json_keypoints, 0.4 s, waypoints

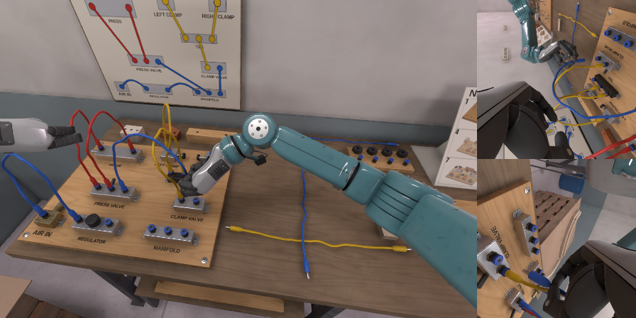R 496 77 157, 48 70 -52, -86 49 -13, 0, tips 18 37 107, 19 52 109, 6 46 62. L 514 287 295, 78 -3 -63, 5 100 1, 10, tips 18 -29 106, 18 -65 108, 6 -43 75. Base. Head -7 46. Camera 134 -10 584, 69 -9 -72, -13 -99 0
{"right": {"points": [438.2, -7.5, 219.3, 505.0, 72.0, 158.3, 487.8, 81.9, 155.7], "thumb": [18.1, 37.3, 107.1], "index": [19.0, 51.9, 108.5], "middle": [6.3, 45.5, 61.9]}, "left": {"points": [420.8, 290.6, 370.8, 514.7, 301.8, 295.5, 513.3, 271.7, 295.3], "thumb": [17.8, -29.0, 106.5], "index": [17.7, -64.9, 107.7], "middle": [5.8, -43.3, 74.5]}, "base": [0.0, 0.0, 0.000], "head": [-0.128, 0.800]}

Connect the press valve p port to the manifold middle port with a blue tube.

{"right": {"points": [371.7, 48.4, 195.4, 438.4, 127.9, 134.3, 421.2, 137.8, 131.6], "thumb": [19.1, 50.4, 100.0], "index": [22.0, 39.9, 100.5], "middle": [6.3, 45.5, 61.6]}, "left": {"points": [434.0, 336.1, 412.7, 526.8, 333.0, 335.2, 520.8, 303.1, 335.3], "thumb": [17.8, -28.8, 105.9], "index": [17.8, -64.9, 107.4], "middle": [5.7, -43.3, 74.5]}, "base": [-0.2, -0.2, 0.000], "head": [-0.135, 0.800]}
